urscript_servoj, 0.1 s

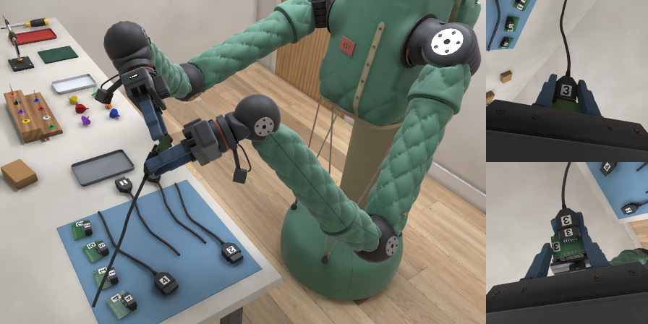R joints 69 8 -39 80 -101 78 88, 916 158 302, 15 82 -55, -47 -43 -77, 54. L joints 45 17 -14 107 -154 75 133, 943 183 262, 89 -29 -35, 45 45 77, 35. Torso joints 552. Camera 1215 771 769, -50 -61 -61, -79 61 4
servoj([1.2017, 0.1446, -0.6752, 1.4016, -1.7605, 1.3527, 1.5289]) # right
rq_move(130) # right
servoj([0.7858, 0.2975, -0.2524, 1.8755, -2.6933, 1.3010, 2.3219]) # left
rq_move(173) # left
set_torso([0.552])

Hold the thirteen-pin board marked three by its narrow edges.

servoj([1.2013, 0.1458, -0.6737, 1.4047, -1.7564, 1.3550, 1.5291]) # right
rq_move(153) # right
servoj([0.7866, 0.2959, -0.2531, 1.8700, -2.6976, 1.3027, 2.3248]) # left
rq_move(195) # left
